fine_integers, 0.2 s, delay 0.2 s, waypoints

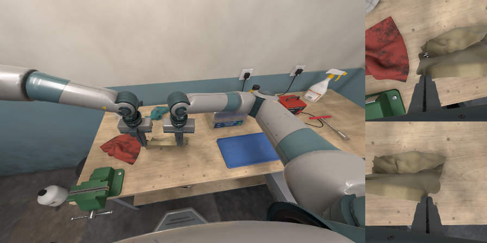R 461 -41 1042, 0 0 -100, -15 -99 0, 2. L 486 137 1042, 0 0 -100, -9 -100 0, 2. Base. Head -8 48. Camera 135 -10 1577, 66 -9 -75, -14 -99 0
46144,-4121,104202,-31309,2392,-11,234,48594,13728,104185,31366,-1420,-69,241,0,0,0,-1401,8391

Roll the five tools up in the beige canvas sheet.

46766,-4320,106241,-31309,2482,-14,0,49159,13719,106266,31301,-1018,57,0,-42,-2,1,-1399,8391
